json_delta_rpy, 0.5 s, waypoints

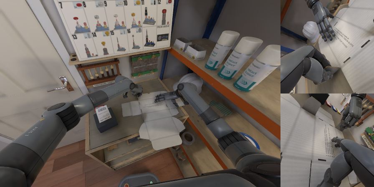R 583 -281 12, 5 -4 -100, 40 92 -1, 96, tips 18 -31 113, 33 140 100, 6 141 112, -21 141 101. L 671 -51 51, 26 4 -97, -13 99 1, 4, tips 17 -36 124, 24 -56 125, 6 -56 124, -13 -40 67. Base. Head -7 47. Camera 127 -9 654, 68 -8 -73, -12 -99 0

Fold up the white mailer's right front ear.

{"right": {"position": {"x": -2.9, "y": -1.9, "z": -11.8}, "rotation": {"roll": -0.1, "pitch": 0.9, "yaw": -0.2}, "thumb": {"thumb_x": 2.3, "thumb_y": 0.1, "thumb_z": 0.7}, "index": {"index_x": 0.5, "index_y": 0.0, "index_z": -0.3}, "middle": {"middle_x": 0.0, "middle_y": -7.0, "middle_z": 5.4}, "ring": {"ring_x": 0.4, "ring_y": 0.0, "ring_z": 0.0}}, "left": {"position": {"x": -26.1, "y": -3.5, "z": 3.9}, "rotation": {"roll": 2.7, "pitch": -27.0, "yaw": -1.2}, "grip": 0.00, "thumb": {"thumb_x": 3.3, "thumb_y": -27.5, "thumb_z": -11.4}, "index": {"index_x": -1.2, "index_y": 14.9, "index_z": -5.4}, "middle": {"middle_x": 0.0, "middle_y": 12.5, "middle_z": -5.6}, "ring": {"ring_x": 0.0, "ring_y": 0.0, "ring_z": -3.0}}}
